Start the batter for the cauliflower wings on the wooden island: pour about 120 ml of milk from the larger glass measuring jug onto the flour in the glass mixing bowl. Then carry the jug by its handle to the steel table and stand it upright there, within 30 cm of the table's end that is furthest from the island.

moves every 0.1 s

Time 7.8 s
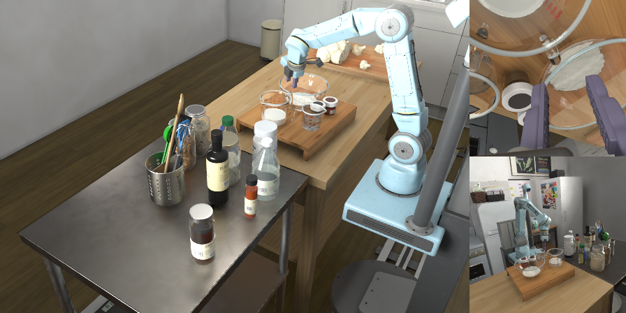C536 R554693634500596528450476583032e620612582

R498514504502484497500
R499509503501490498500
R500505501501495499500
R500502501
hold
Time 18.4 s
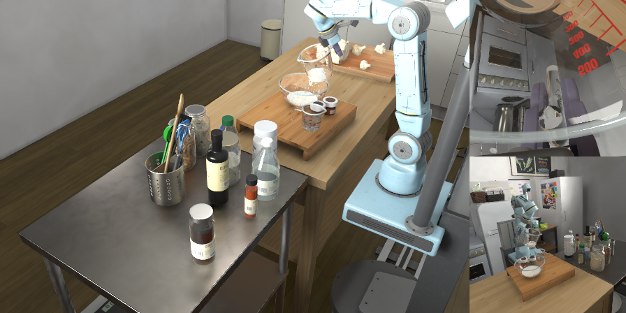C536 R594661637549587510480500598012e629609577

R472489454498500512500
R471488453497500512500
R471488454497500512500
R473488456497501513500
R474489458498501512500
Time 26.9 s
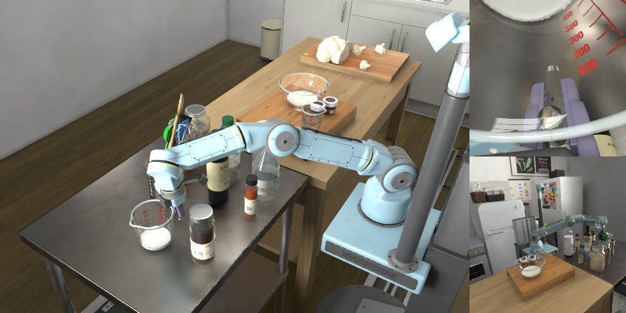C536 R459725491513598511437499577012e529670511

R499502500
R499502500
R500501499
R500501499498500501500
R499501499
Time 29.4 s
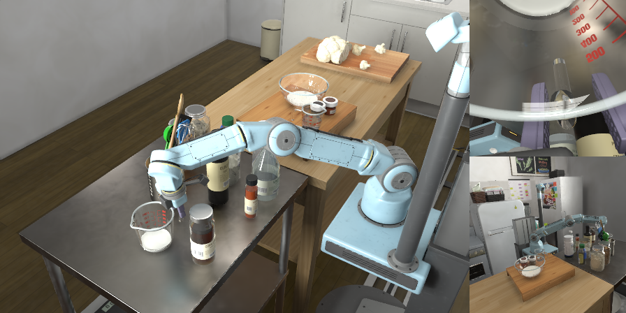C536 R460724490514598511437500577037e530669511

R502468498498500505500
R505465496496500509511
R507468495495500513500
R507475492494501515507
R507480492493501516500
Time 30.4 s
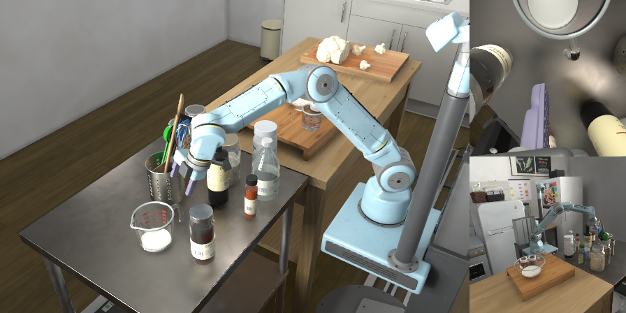C536 R466698483469595493441486580070e554633524

R505487495495500510500
R503492498497500507500
R501496498
hold
R500500500500500500500
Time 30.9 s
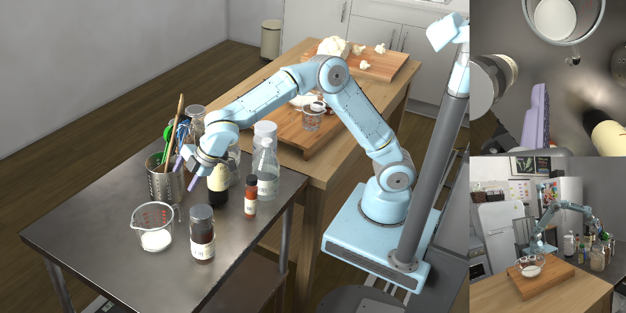C536 R468693482456589488443483581070e560628526

hold
hold
hold
hold
hold
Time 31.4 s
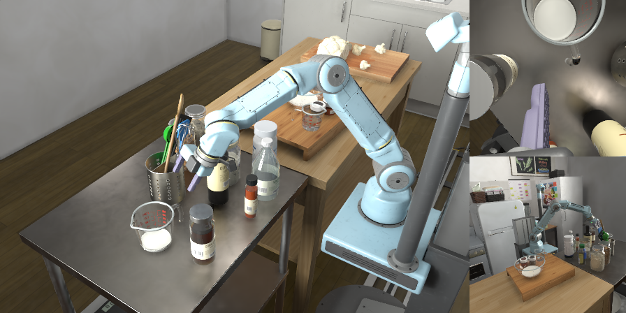C536 R468693482456589488444483581070e560628526

hold
hold
hold
hold
hold
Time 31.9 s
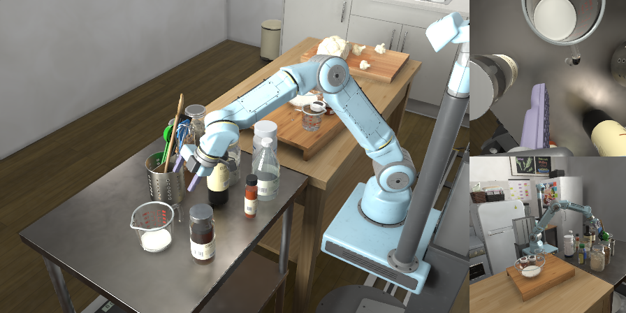C536 R468693482456589488443483581070e560628526

hold
hold
hold
hold
hold
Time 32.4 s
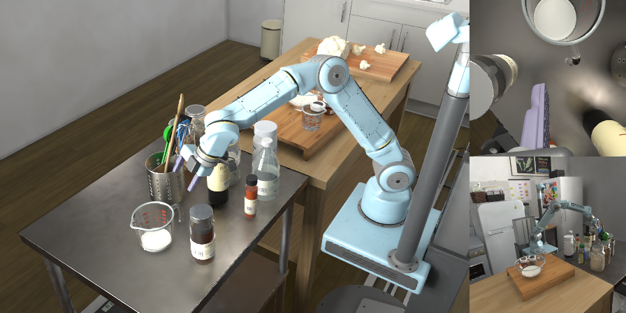C536 R468693482456589488443483581070e560628526

done
